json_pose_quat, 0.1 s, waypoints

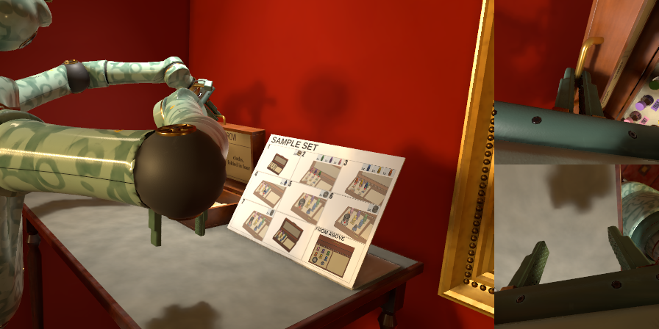R 383 -254 938, 0 0 -100, -100 -9 0, 79. L 775 293 1097, 77 7 -64, -64 -5 -77, 8. Base. Camera 86 -869 1200, 57 80 -19, 82 -57 5
{"right": {"position": [0.383, -0.254, 0.938], "rotation": [0.002, 0.739, -0.674, 0.000], "gripper": 0.079}, "left": {"position": [0.775, 0.293, 1.097], "rotation": [0.316, -0.667, 0.612, -0.284], "gripper": 0.008}, "base": [0.000, 0.000, 0.000]}

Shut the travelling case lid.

{"left": {"position": [0.738, 0.289, 1.094], "rotation": [0.288, -0.681, 0.618, -0.267], "gripper": 0.005}}
